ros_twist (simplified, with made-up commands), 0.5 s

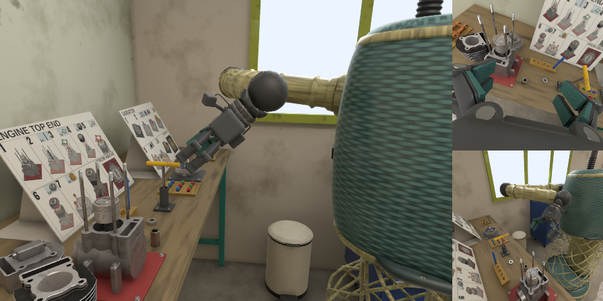R 501 191 240, 70 27 -66, 36 -93 0, 112. Base. Camera 164 753 422, 39 -89 -24, -92 -40 2

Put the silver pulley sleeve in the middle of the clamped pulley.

twist: {linear: {x: -0.002, y: -0.014, z: -0.003}, angular: {x: -0.02, y: 0.04, z: -0.09}}
gripper: {position: 0.112}
cmd_vel: {linear: {x: 0.000, y: 0.000}, angular: {z: 0.000}}
